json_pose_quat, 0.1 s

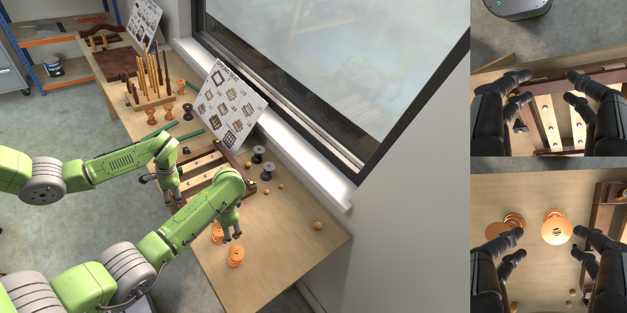R 544 -67 110, 0 0 -100, 0 100 0, 68, tips 19 -42 147, 18 42 147, -18 42 147, -18 -42 147. L 449 140 107, 0 -1 -100, 21 98 -1, 46, tips 18 31 146, 18 -31 147, -18 -31 147, -18 31 147. Base. Camera 305 -369 911, 42 51 -75, 83 -54 9
{"right": {"position": [0.544, -0.067, 0.110], "rotation": [0.002, 0.001, 1.000, 0.001], "gripper": 0.068, "thumb": [0.019, -0.042, 0.147], "index": [0.018, 0.042, 0.147], "middle": [-0.018, 0.042, 0.147], "ring": [-0.018, -0.042, 0.147]}, "left": {"position": [0.449, 0.140, 0.107], "rotation": [0.001, -0.104, -0.995, 0.003], "gripper": 0.046, "thumb": [0.018, 0.031, 0.146], "index": [0.018, -0.031, 0.147], "middle": [-0.018, -0.031, 0.147], "ring": [-0.018, 0.031, 0.147]}, "base": [0.000, 0.000, 0.000]}

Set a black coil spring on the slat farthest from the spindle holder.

{"right": {"position": [0.543, -0.067, 0.110], "rotation": [0.001, 0.001, 1.000, 0.001], "middle": [-0.018, 0.041, 0.146], "ring": [-0.018, -0.043, 0.147]}, "left": {"position": [0.449, 0.139, 0.107], "rotation": [0.002, -0.104, -0.995, 0.004], "thumb": [0.018, 0.032, 0.146], "index": [0.018, -0.030, 0.146]}, "base": [0.013, 0.006, 0.000]}
